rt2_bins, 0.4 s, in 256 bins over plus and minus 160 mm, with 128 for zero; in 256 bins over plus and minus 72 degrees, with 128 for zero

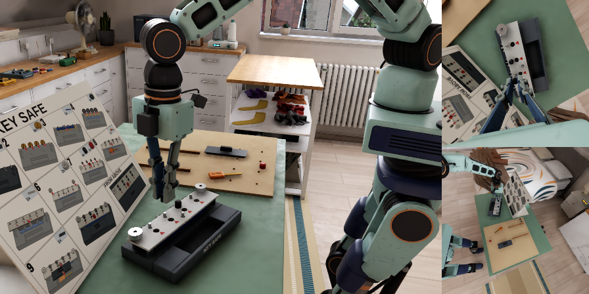R 442 457 113, 1 0 -100, -99 17 -1, 13. Base. Camera 120 995 476, 33 -86 -40, -92 -38 5

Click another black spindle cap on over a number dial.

0 127 128 109 128 128 128 242 128 128 128
